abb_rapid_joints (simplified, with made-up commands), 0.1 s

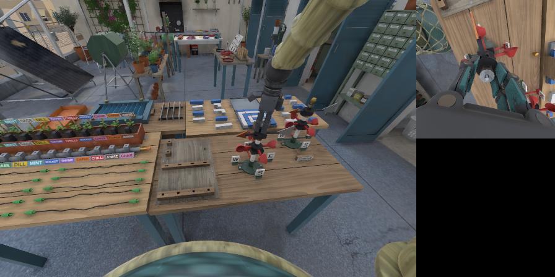R joints 158 -1 -2 113 3 -45 112, 660 -228 286, -1 1 -100, 90 -43 -2, 36. Torso joints 607. Base. Camera 134 0 676, 75 0 -66, 1 -100 0
MoveAbsJ [157.6,-0.9,-1.7,113.3,2.9,-45.1,112.4], v10, fine, tool0;
g_MoveTo 36.1;
Set_torso [606.6];
Set_base [0.0,0.0,0.0];

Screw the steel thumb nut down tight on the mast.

MoveAbsJ [157.6,5.6,3.0,113.3,-7.8,-45.3,93.0], v300, fine, tool0;
